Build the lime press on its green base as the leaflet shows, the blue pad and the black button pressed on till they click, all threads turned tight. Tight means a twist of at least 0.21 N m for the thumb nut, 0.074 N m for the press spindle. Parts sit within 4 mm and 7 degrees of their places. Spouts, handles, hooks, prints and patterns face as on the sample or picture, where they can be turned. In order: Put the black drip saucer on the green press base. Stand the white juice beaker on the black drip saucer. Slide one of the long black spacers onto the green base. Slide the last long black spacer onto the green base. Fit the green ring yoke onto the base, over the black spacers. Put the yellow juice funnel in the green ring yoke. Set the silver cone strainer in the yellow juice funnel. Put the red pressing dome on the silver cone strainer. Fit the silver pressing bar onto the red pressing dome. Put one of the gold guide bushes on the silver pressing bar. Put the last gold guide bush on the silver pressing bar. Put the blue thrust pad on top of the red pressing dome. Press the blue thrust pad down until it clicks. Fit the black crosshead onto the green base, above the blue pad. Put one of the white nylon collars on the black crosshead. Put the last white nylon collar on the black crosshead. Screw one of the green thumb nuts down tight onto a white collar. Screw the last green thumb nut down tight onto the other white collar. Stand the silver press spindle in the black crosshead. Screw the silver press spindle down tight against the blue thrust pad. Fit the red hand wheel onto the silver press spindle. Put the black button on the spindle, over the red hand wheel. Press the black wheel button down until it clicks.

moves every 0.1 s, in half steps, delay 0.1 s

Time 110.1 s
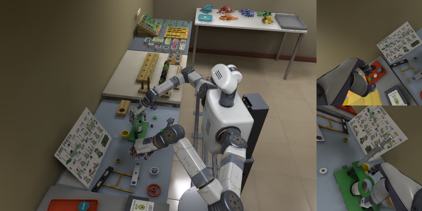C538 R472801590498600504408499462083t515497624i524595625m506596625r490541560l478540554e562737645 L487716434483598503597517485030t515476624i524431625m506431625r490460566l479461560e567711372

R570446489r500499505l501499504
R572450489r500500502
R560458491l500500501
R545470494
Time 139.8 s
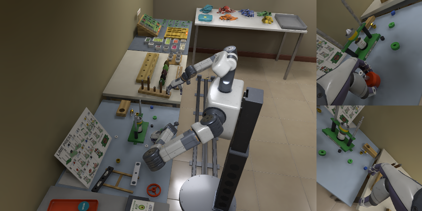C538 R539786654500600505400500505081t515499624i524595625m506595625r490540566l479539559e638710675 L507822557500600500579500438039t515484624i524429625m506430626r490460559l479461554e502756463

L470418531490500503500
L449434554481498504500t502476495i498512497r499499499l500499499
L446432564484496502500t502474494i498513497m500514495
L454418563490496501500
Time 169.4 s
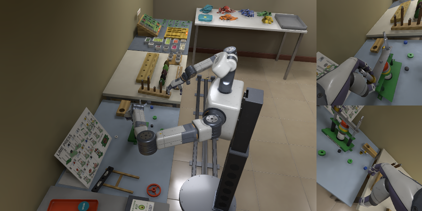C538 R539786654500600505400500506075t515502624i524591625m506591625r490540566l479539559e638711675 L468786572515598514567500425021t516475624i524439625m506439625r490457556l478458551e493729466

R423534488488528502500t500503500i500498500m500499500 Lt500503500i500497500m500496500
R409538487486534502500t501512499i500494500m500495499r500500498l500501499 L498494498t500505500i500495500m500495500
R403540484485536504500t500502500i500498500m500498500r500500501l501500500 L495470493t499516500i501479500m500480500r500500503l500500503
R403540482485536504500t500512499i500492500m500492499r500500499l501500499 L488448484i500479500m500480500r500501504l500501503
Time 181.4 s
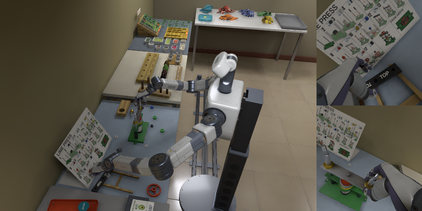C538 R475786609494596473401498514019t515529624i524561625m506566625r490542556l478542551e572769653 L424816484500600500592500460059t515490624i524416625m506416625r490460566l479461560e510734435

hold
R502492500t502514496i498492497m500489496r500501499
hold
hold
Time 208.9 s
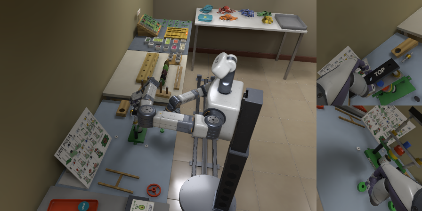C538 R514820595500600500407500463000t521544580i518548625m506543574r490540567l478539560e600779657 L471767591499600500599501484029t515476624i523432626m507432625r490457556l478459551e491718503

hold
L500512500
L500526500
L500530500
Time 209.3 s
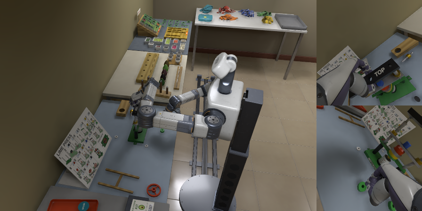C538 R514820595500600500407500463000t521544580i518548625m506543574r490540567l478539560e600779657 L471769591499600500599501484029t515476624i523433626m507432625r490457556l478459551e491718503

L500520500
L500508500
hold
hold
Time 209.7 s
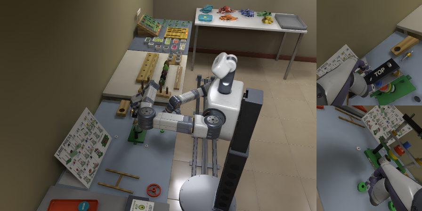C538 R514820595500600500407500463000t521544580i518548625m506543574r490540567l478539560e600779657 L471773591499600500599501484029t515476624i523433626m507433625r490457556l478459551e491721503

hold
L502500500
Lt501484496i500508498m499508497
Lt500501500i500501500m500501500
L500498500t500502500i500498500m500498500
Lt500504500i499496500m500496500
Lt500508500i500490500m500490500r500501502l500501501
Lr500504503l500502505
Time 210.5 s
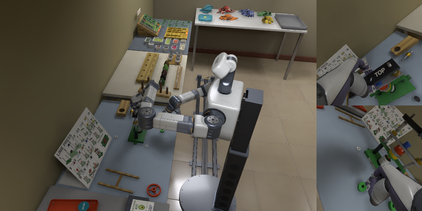C538 R514820595500600500407500463000t521544580i518548625m506543574r490540567l478539560e600779657 L471773591499600500599501484034t515479624i523430626m507430626r490457556l478459551e491721504

L500494500t500503500r500501505l501502505
L500482500i500499500m500499500r500501503l501502504
L500474500r500499505l501500504
L500472498t500499500l500500504
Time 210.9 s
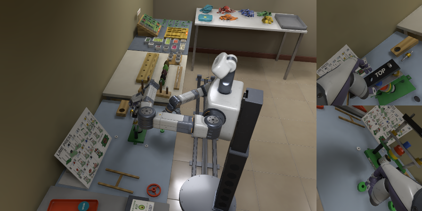C538 R514820595500600500407500463000t521544580i518548625m506543574r490540567l478539560e600779657 L471771591499600500599501484048t515485624i524422626m507422626r490459560l479461556e491720504

L500478500r500499503
L500488500r500500502
hold
hold
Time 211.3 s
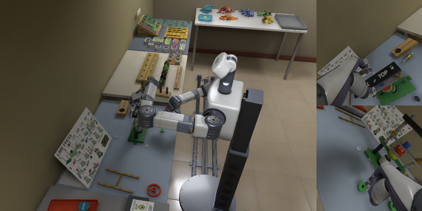C538 R514820595500600500407500463000t521544580i518548625m506543574r490540567l478539560e600779657 L471767591499600500599501484047t515484624i523422626m507422626r490458564l478461559e491718503

Lr500501501
Lt500503501i500496501m499504498
Lt500511501i497486501m498520487
Lt500521500i495478499m499528471
Lt500523498i494478497m500528458
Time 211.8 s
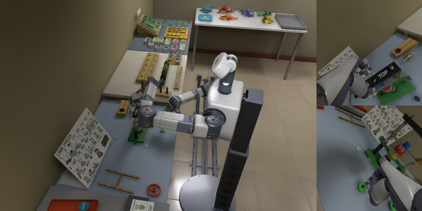C538 R514820595500600500407500463000t521544580i518548625m506543574r490540567l478539560e600779657 L471766591499600500599501484051t515491625i522413627m505436618r490460566l478461560e491718503

Lt500518498i494485497m502514464
Lt500509498m501505479
Lm500501492
Lm500500497
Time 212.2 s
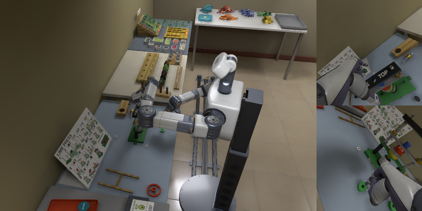C538 R514820595500600500407500463000t521544580i518548625m506543574r490540567l478539560e600779657 L471767591499600500599501484071t515512623i515394624m506456576r490460566l478461560e491718503

hold
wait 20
L526494483500500504500t500485502i500515502e498488484
L555488465501500508500t500483500i500517500e497480473
L579490447501502512500t500485498i500515497
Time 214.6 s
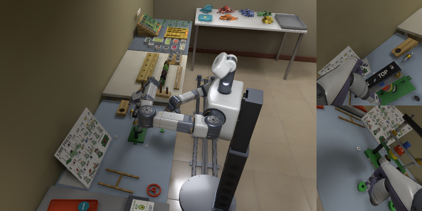C538 R514820595500600500407500463000t521544580i518548625m506543574r490540567l478539560e600779657 L473766590498600500599502485068t515509624i515397625m506456574r490460566l478461560e491717502

L588502438501502510500t500490492i500512486
L582528438499500506500t501489484i501512484
L570554442498498500500t501491485i501510487
L546582453495498493500t501490491i501503496e496538483
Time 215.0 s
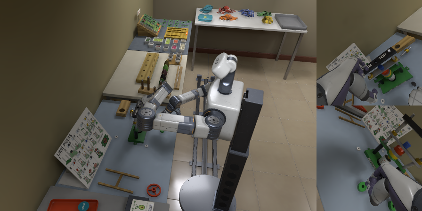C538 R514820595500600500407500463000t521544580i518548625m506543574r490540567l478539560e600779657 L489767578490600501598510484036t516490617i515420613m506456574r490460566l478461560e490717495

L521600464495498489500t499496500i500503499m500500499r500500499l501500499e500548482
L500608466495498489500t500498499i501503500m500501500r500500501l501500500e501554474
L491608463497498490500t500497498i501505498r499500500e503556462
L483604462t501490495i502509496m500500497r500500498l500500498e505554458
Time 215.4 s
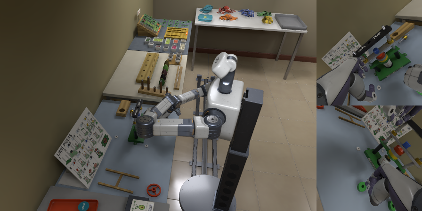C538 R514820595500600500407500463000t521544580i518548625m506543574r490540567l478539560e600778657 L495786569496600498599504485026t516482609i516426608m506456574r490460565l479461559e490727491

L479602461500500496500t500499499i500501500m500499500r500500501l500500501e507546459
L475602459t500496499i500504499m500500499r500500499l500500499e509544457
L473598458502500498500t500504501i499495502m500500502r500500501l500500501e511542457
L474584465e512538467
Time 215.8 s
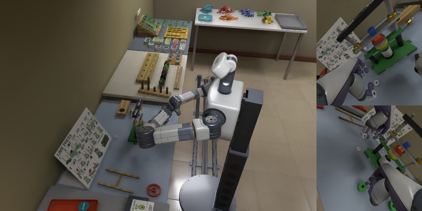C538 R514820595500600500407500463000t521544580i518548625m506543574r490540567l478539560e600779657 L491808561500600498599500485019t516477606i517431607m506456573r490460566l479461559e491737482

L479564471502500500500r500500501e509526473
L488536482
hold
hold
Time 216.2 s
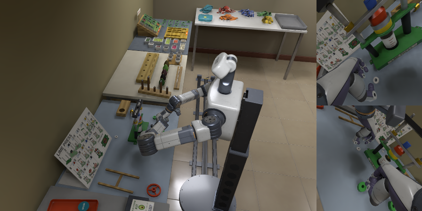C538 R514820595500600500407500463000t521544580i518548625m506543574r490540567l478539560e600779657 L487822555500600499599500485022t516479606i517427607m506456574r490460566l479461559e493743476

hold
L500500500
L500504500
L500520502
L500536502502500500500
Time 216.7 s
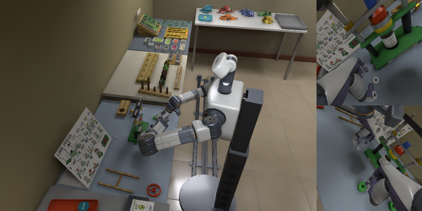C538 R514820595500600500407500463000t521544580i518548625m506543574r490540567l478539560e600779657 L487823555500600499599500485023t517479606i517427607m506456574r490460566l479461559e493743476

L500540500
L500536500
L500528500
L502520500
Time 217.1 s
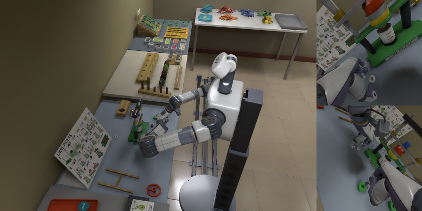C538 R514820595500600500407500463000t521544580i518548625m506543574r490540567l478539560e600779657 L487830555500600500599500485023t517479606i517427607m506456574r490460566l479461559e494748477

L500512500
L500504500
hold
hold
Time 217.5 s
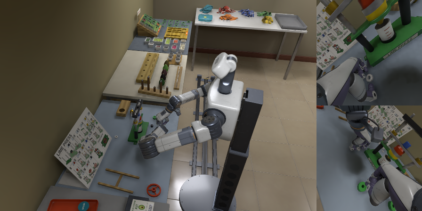C538 R514820595500600500407500463000t521544580i518548625m506543574r490540567l478539560e600779657 L487833555500600500599500485023t517479606i517427607m506456574r490460566l479461559e495750477

Lt500495500i500505500
hold
Li501505500
Lt501498500i501505500
Li501505500
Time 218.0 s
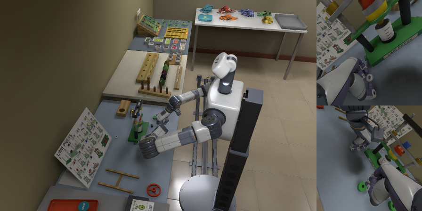C538 R514820595500600500407500463000t521544580i518548625m506543574r490540567l478539560e600779657 L487833555500600500599500485016t517475606i517432608m506456574r490460566l479461559e495750477

Lt500498500i500505500
Lt500497500i500505500
Lt500496500i500505500
Lt501500500i500501500
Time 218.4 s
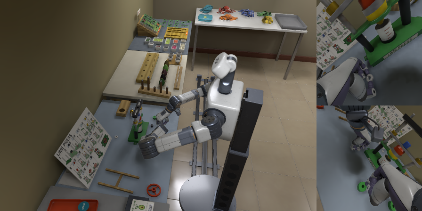C538 R514820595500600500407500463000t521544580i518548625m506543574r490540567l478539560e600779657 L487833555500600500599500485011t517473606i518437608m506456574r490460566l479461559e495750477

Lt500499499i500502499m500500499r500500499l500500499
Lt500497499i501503498m500500497r500500497l501500497
hold
Lt500496499i501505498m500500497r500500497
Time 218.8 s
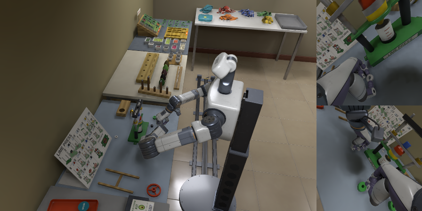C538 R514820595500600500407500463000t521544580i518548625m506543574r490540567l478539560e600779657 L487833555500600500599500485009t517472606i518438608m506456573r490460565l479461558e495750477

Lm500500497r500500497l500500498
Lm500500497l500500498
Lm500500497r500500497l500499498
hold
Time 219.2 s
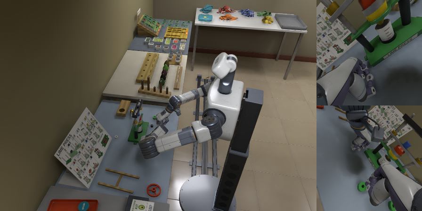C538 R514820595500600500407500463000t521544580i518548625m506543574r490540567l478539560e600779657 L487833555500600500599500485008t517470607i518438608m506456569r490460561l479461555e495750477

L500498500m500500497r500499498l500499498e498494504
L500492500e496490503
L500484500
L500482500m500499498r500499499l500499499
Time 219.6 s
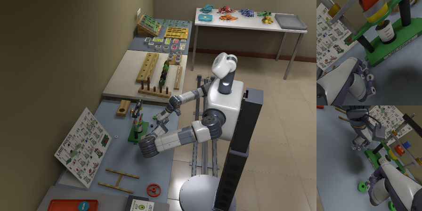C538 R514821595500600500407500463000t521544580i518548625m506543574r490540567l478539560e600779657 L487832555500600500599500485008t518470607i518438608m506456566r490459559l479460553e494749478

L500482500
L500482500
L500482500t500499498i500504499m500500501r499499500
L500480500i500503499m500501502r499500501l501501501
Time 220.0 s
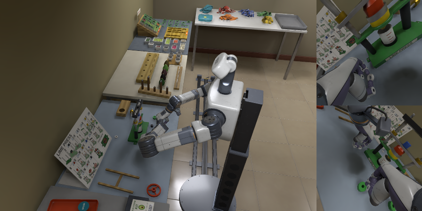C538 R514820595500600500407500463000t521544580i518548625m506543574r490540567l478539560e600779657 L487828555500600500599500485009t518470607i518438608m506455564r490459558l478459552e494747477

L502468502m500501503l501501502
L501448504500504500500r500500502e493468495
L507430507498514502500t500499499m500500502e491456493
L515420512498526504500e489444489
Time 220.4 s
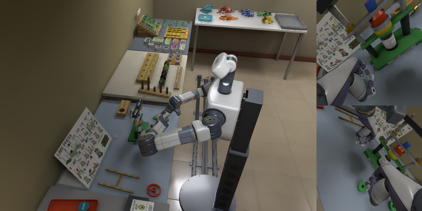C538 R514820595500600500407500463000t521544580i518548625m506543574r490540567l478539560e600779657 L487819556500600500599500483008t518471606i518438608m506456567r490459560l479460554e493743476

L518414518498532504500e491444491
L513410522496536503500e493440493
L507408525496536501500e495434493
L501402526494536499500e497428494
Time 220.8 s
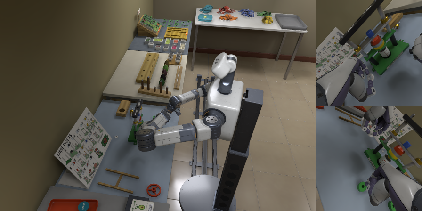C538 R514820595500600500407500463000t521544580i518548625m506543574r490540567l478539560e600779657 L490801559496600498592502461009t518471606i518438608m506456568r490458560l479460554e491731474

Re500498498 L494398530493536495500e501424494
L488398529493534495500e503426494
L478402530495534495500e506434497
L464412530497536496500
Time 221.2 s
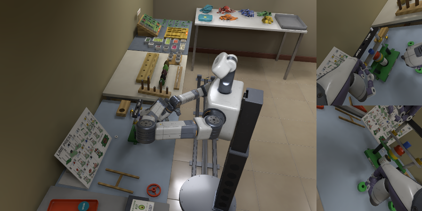C538 R514820595500600500407500463000t521544580i518548625m506543574r490540567l478539560e600779657 L489782564498600494581499441009t518471606i518438608m506456568r490458560l479460554e491716473

L444428527500536496500
L427452521504536497500
L419476516508532497500
L424498511510524497500
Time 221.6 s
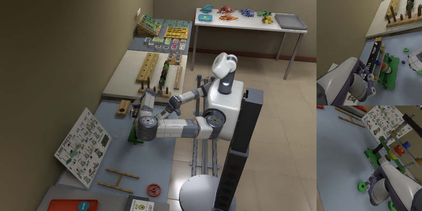C538 R514820595500600500407500463000t521544580i518548625m506543574r490540567l478539560e600779657 L479767570499600494563496422009t518471606i518438608m506456568r490458560l479460554e492709471

L445506505508516499500i501504498
Lt500498499m500500499
L496500500502502500500i501505498r500500499l500500499
Lt499499499i500503499
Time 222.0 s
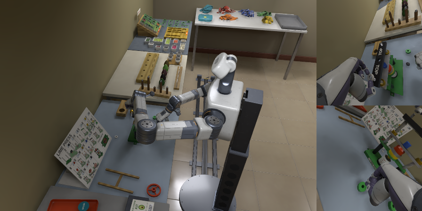C538 R514820595500600500407500463000t521544580i518548625m506543574r490540567l478539560e600779657 L467767572500600500552500415009t518471607i518438608m506456567r490458560l479460554e492712469

Ll501500500
L500498500496498501500m500500501r500500501l500500501
L500494502486498502500t500499499e497478526
L500492502477500505500
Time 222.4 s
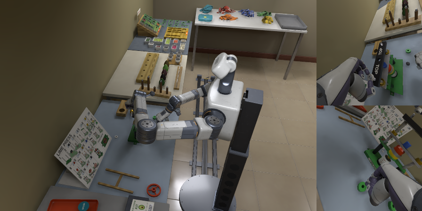C538 R514820595500600500407500463000t521544580i518548625m506543574r490540567l478539560e600779657 L467767572500600498553498415009t517471607i518438608m506456567r490459560l478460554e492712470

L500494502473502507500
L500500500477500505500
hold
L500500500
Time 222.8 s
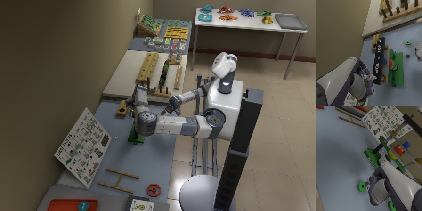C538 R514820595500600500407500463000t521544580i518548625m506543574r490540567l478539560e600779657 L467766572496598481553486416009t517471607i518438608m506456568r490458560l478460555e491707477

hold
hold
L500510502
L502522502498502502500
